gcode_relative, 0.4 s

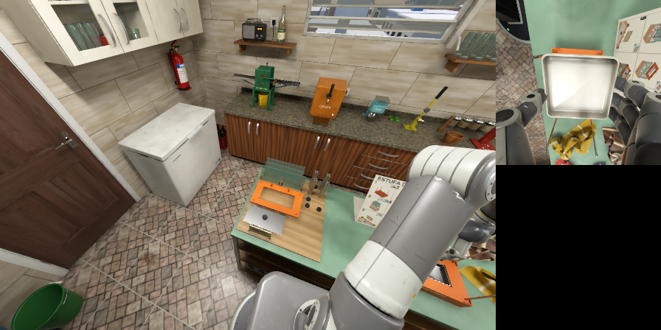R 498 -431 265, -1 1 -100, 100 -7 -1, 106, tips 0 -65 176, 30 64 178, 0 64 178, -30 64 178. Base. Camera 16 183 934, 66 24 -72, 34 -94 0

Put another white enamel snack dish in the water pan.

G91 G1 X-8.2 Y-57.7 Z-38.4 A0.1 B0.1 C-0.2 S90.9
